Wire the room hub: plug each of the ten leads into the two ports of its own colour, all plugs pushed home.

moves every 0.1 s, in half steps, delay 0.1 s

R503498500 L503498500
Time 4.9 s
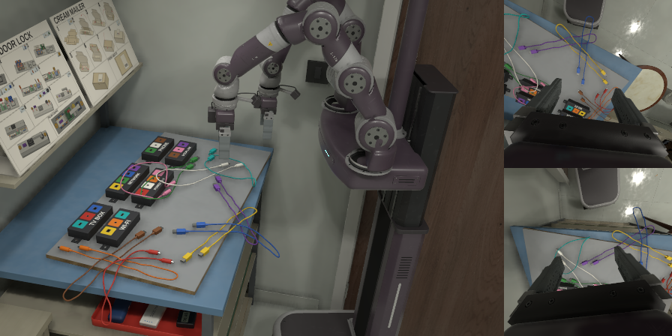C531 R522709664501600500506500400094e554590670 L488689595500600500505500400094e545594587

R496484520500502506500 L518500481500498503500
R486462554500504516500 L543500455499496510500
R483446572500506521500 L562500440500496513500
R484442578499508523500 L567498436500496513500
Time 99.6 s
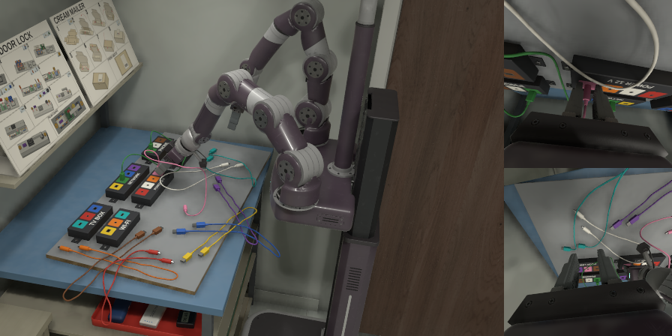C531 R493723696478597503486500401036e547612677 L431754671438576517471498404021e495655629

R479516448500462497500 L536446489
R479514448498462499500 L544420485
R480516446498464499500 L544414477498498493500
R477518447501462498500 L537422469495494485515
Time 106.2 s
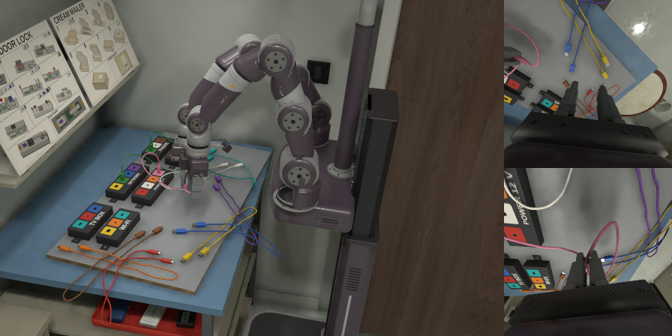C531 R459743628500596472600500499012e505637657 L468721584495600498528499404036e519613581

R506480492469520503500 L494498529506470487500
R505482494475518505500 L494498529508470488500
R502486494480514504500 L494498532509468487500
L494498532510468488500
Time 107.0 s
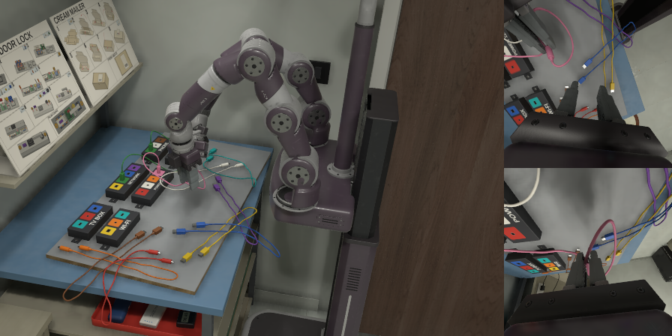C531 R459738626490585448598499480012e508635663 L464721598514598512569499428036e507618583

L491498532513470490500
L491498532513470490500
L490498531514468493500
L490496531514468493500
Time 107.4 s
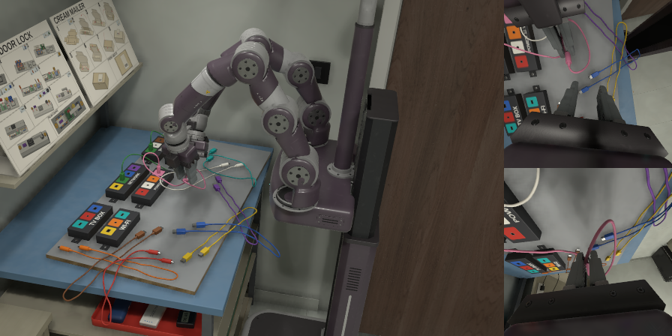C531 R460738626490585448598499480012e508635663 L461721605517595525584499446036e503620583

L491496532514470493500
L490502533514470496500
L489508535515470497500
L494518535513478498500
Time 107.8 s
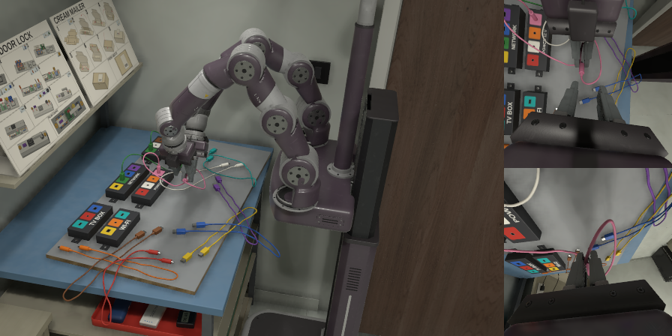C531 R460738626490585448598499480012e508635663 L458721612514591538594499467036e501621583

L500528531507486498500
L502520520503492500500
R502498501 L502506507
hold
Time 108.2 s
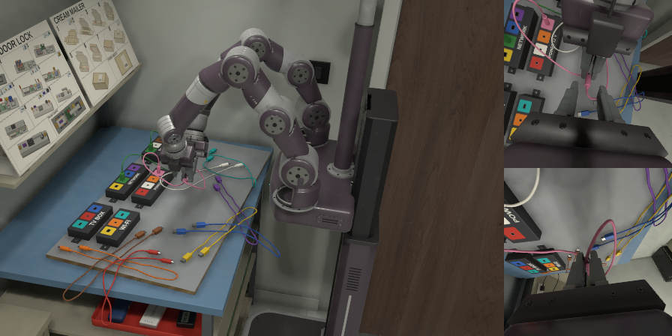C531 R459738626490585448598499480012e508635663 L457725618510589545598499479036e498623584

hold
hold
hold
R502498501500500500490 L503516503503500500488
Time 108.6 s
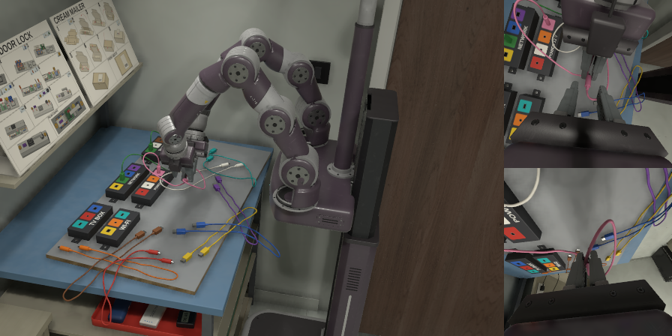C531 R459738626490585448598499480012e508635663 L457726618510589545598500479036e498623584

L505534504
L505540507503500500500
L505534510
R503498500 L505522507
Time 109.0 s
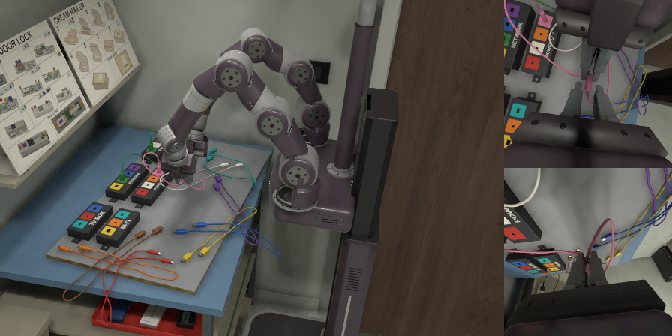C531 R459738626491585448598499480011e508635663 L458733619511587547598499479024e494626585

L503510505500500500500
R503498500
hold
L503498500500500500476
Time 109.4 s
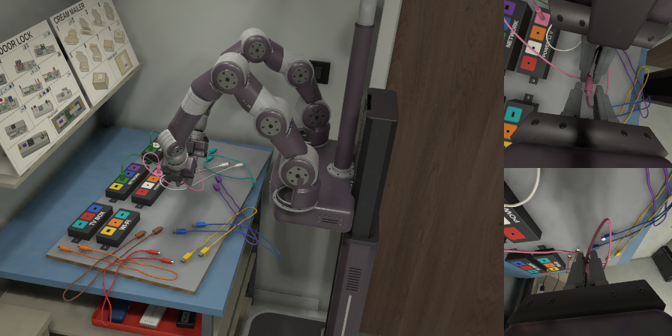C531 R459738626490585448598499480011e508635663 L458735620511587547598499479024e491628586

hold
hold
hold
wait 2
R502498501499500502514 L503498500500500500505
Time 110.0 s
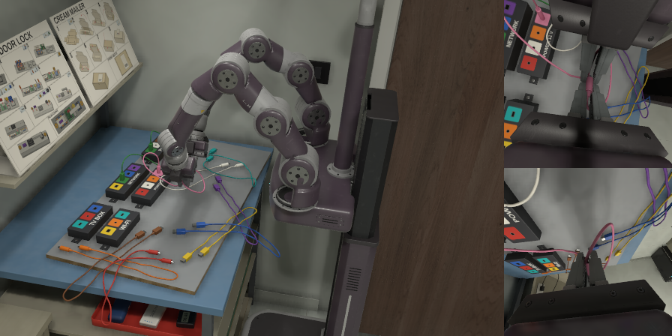C531 R460738626491585448598499480011e508635663 L458735620511587547598499479011e491628586

hold
hold
hold
R505494507
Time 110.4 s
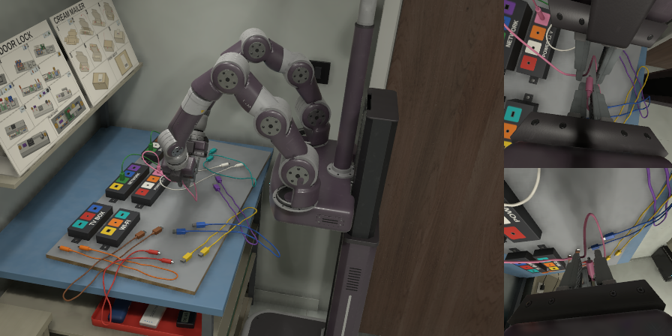C531 R459738626490584447598499480025e508635663 L458735620511587547598499479012e491628586

R507482522
R515472544503508500500
R521464568506520500500
R527466576506528500500 L502498507499504502500
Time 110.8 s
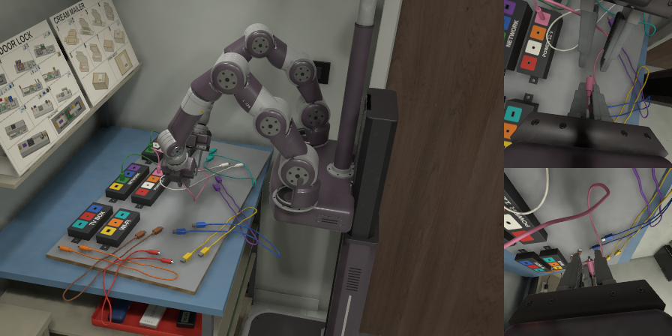C531 R461734633488585449597499476025e511632666 L458735620511587547598499479012e491628586

R528476569505532497500 L501498517496510502500
R526486559507536495510 L499500528490518502500
R526492553507536495500 L496500541486528504500
R527492552507536495500 L497500550486532507500
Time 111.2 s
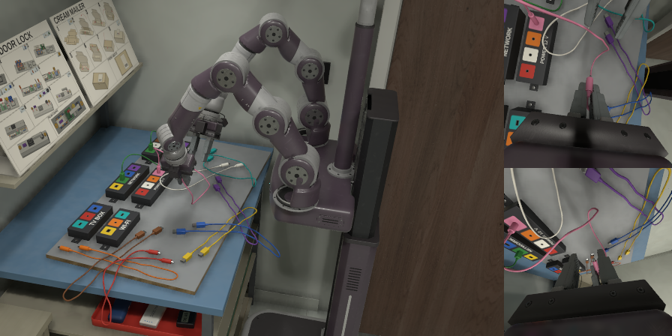C531 R467729647477587457588499452035e522624671 L458735625514590541595499469012e491629589

R527492552507538495500 L498498551485532508500
R527492552507538495500 L498498551485534508500
R528492553507536495500 L496498551487534510500
R530492552505536494500 L493498552488532511500
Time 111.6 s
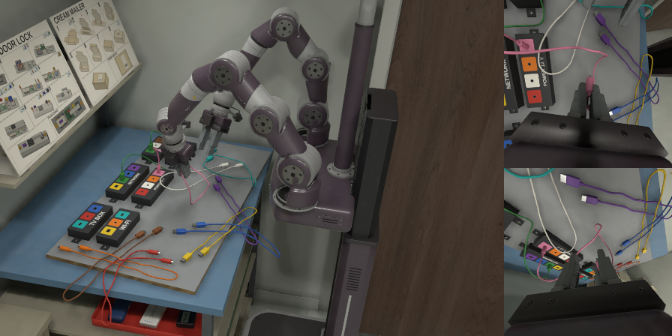C531 R472728659470590468571499430035e530620673 L457736636518595526584499445012e491632599

R528492550505538494500 L494500550488532511500
R527492552505538494500 L494500550490534512500
R528492553505536494500 L494498550490534512500
R530492552505536494500 L494498550491532513500
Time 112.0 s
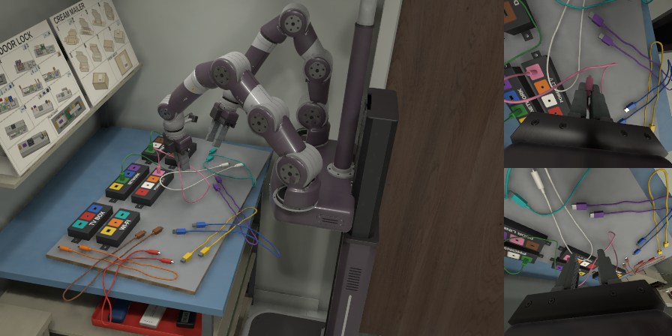C531 R478726671466592480549499413035e538617675 L455736648515598512567499426012e491636609

R529492549504538493500 L493498552490532515500
R528492550504538493500 L493498552491532516500
R530492552504538493500e520492504 L490498552494534516500
R531494550502538491500e520496504 L490498552494534516500
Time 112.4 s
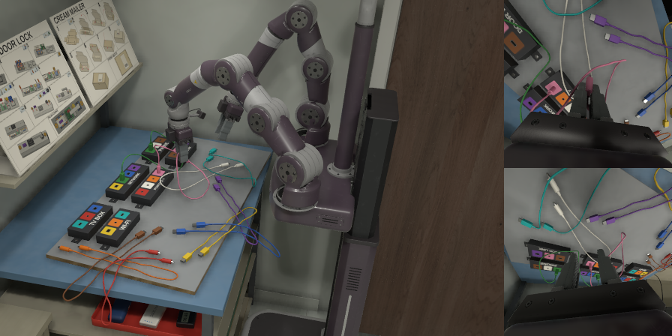C531 R484724682467594492523500403035e543614675 L453736659505600502546499411012e493640619

R531492550502538491500e519498503 L492498553494532516500
R531492553501538493500e516496503 L492496553496532517500
R533492551501536493500e512496505 L492496553497534516500
R531492550501536493500e510496503 L492498553499534517500
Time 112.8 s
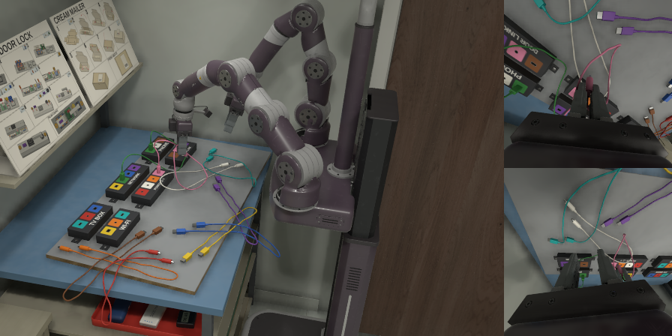C531 R490722693471596501495499400035e548613676 L450735672493600498523499403012e495645626

R531490547501538493500 L490498555500532518500
R524492536501530493500 L490496555501532517500
R511496518501514496500 L490496555501534517500
L490496555503534518500
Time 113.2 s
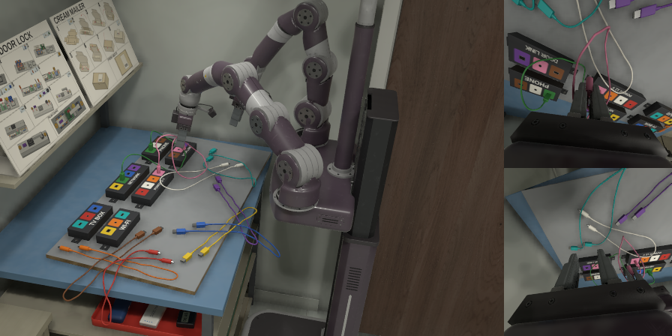C531 R496721702477597507472500404035e550612676 L448735684480598500497500400012e497651633

R501498498 L490496555503534518500
L492496556504532517500
L492496559507532516500
L492496559509534518500
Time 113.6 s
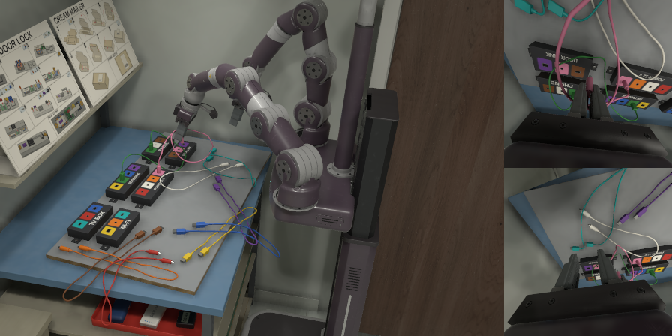C531 R496721703477597507472500404035e550612676 L445735697469595509472499404012e500656638

L492496559509534518500
L492502559508534515500
L492512559510534513500
L494524547511526512500
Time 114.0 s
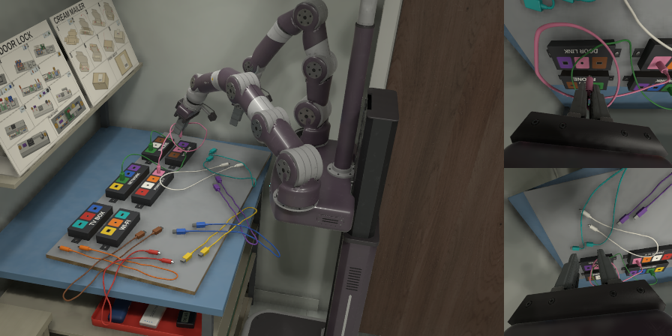C531 R496721703477597507472500404035e550612676 L443735711462590522448499415012e500661641

L498534524508514506500
L501530508503506503500
L501516498
hold
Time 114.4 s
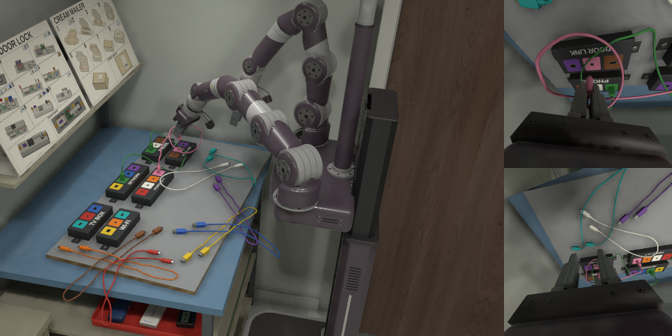C531 R496721703477597507472500404035e550612676 L443742717461587530440500420012e500668644

L503498497
hold
hold
hold
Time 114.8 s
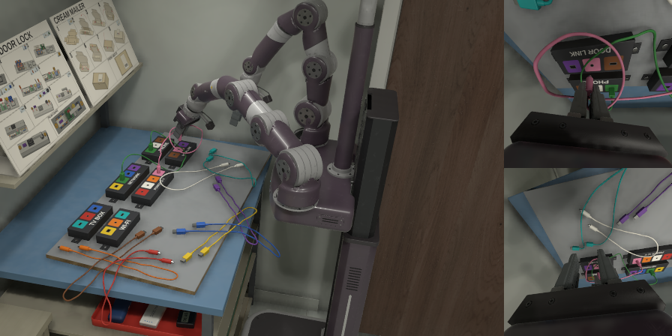C531 R496721703477597507472500404035e550612676 L443742716461587530440500420012e500668644

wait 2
R502498494 L500496494
L501496493
R501498496
hold
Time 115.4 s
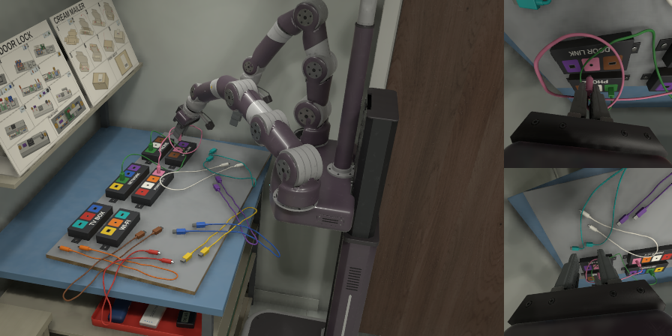C531 R496721702477597507472500404035e550612676 L443742716461587530440500420012e500668643

hold
L501512498499500502490
L500524500
L499530502499500502500
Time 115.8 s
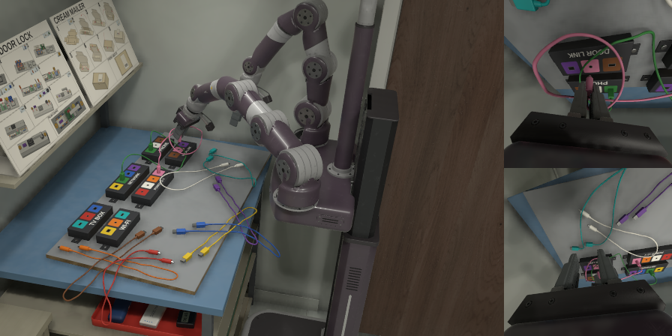C531 R496721702477597507472500404035e550612676 L443744716460587529440499420011e500668644

L500528500
L501520498
L501510498
L501506498
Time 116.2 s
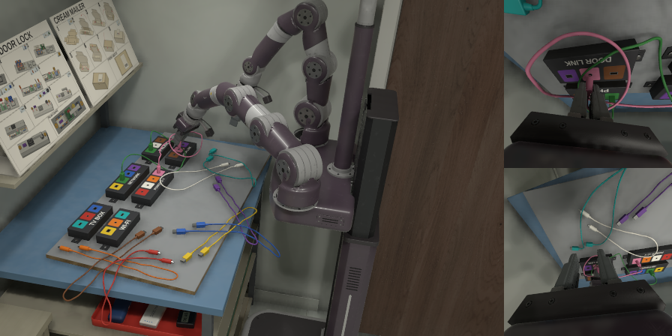C531 R496721702477597507472500404035e550612676 L442750716460587528440498420011e499673645

L501506496
L503506497
L501508498
hold
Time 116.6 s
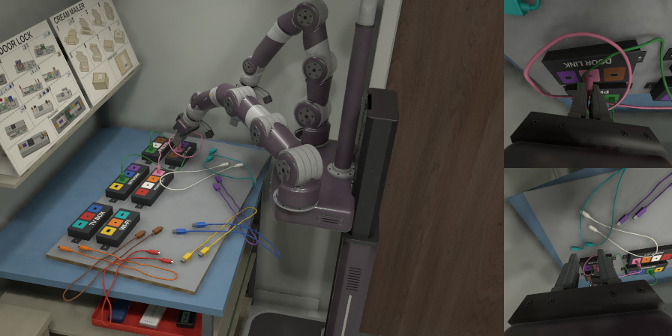C531 R496721702477597507472500404035e550612676 L442751716460587529440498420011e499674645

L500506497500500500500
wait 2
L501510496
L501516496
L504526493497500497500
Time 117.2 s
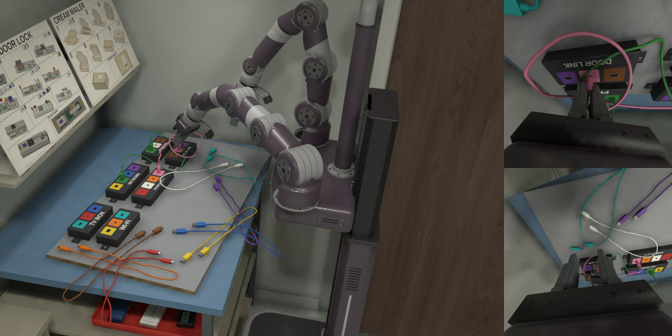C531 R496721702477597507472500404035e550612676 L442751716459587529440498420011e499675645

L506534490495500496500
L508540488495500493500
L508542488
hold
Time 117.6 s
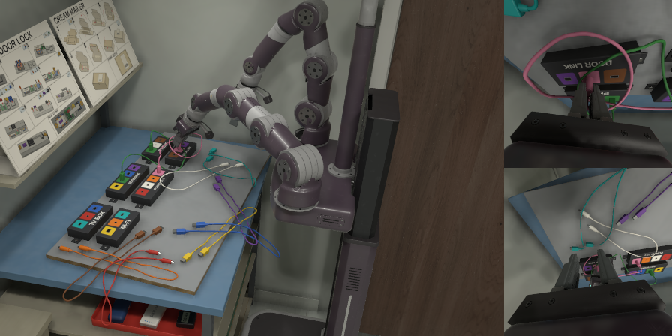C531 R496721702477597507472500404035e550612676 L442752716459587529440499420011e499676645

L508530488
L506524490495500496500
L505516494497500497500
L505514494
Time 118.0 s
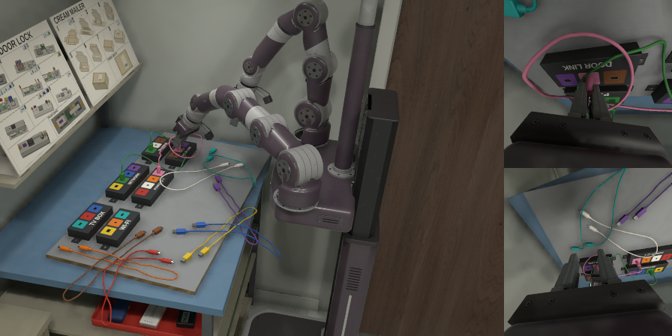C531 R496721702477597507472500404035e550612676 L442752716460587529440499420011e499676645

hold
hold
L504506495498500499510
R500500500500498500500 L503498497500500500500
R495506506500486497500 L504478498
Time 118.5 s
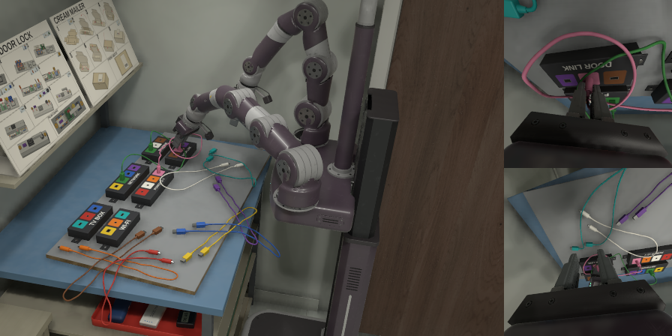C531 R496721702477597507472500404035e550612676 L442753716460587528440498420021e499676645

R488514514500474494500 L512464489
R486520517500468494500 L522438480
R484520518500466494500 L532414472
R486518520501466493500 L533410455498498499497
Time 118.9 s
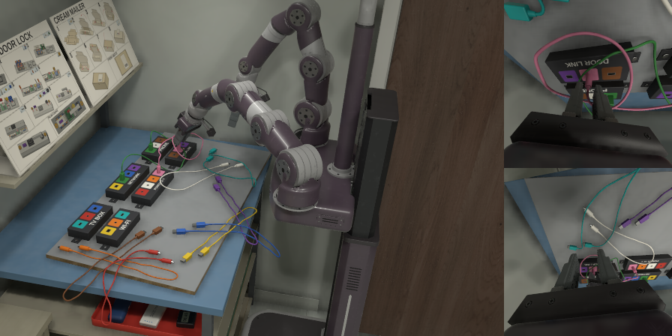C531 R493724705479598503489500401035e544614680 L444746715460587529440499420021e500667643

R487518518501466493500 L530422437498494499515
R484518518502466494500 L524446413497492497500
R483520520502468494500 L520468396495488493500
R485520521502468494500 L518484389495486493500
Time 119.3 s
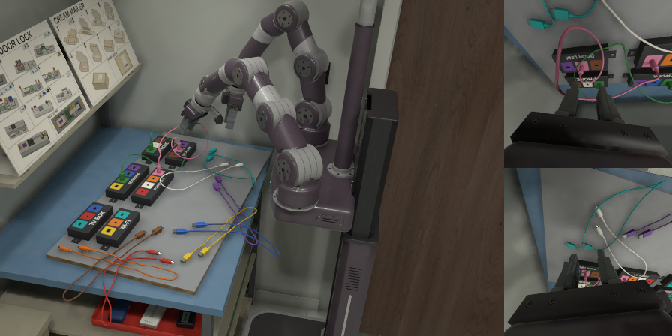C531 R489728710485599498515500401035e535617687 L451730702459587528442499418036e506645634

R486518520502466494500 L516490388495488493500
R486518520504466495500 L519492388495488493500
R486518522504468495500 L518492386495486493500
R486518522505468494500 L518492386495486493500
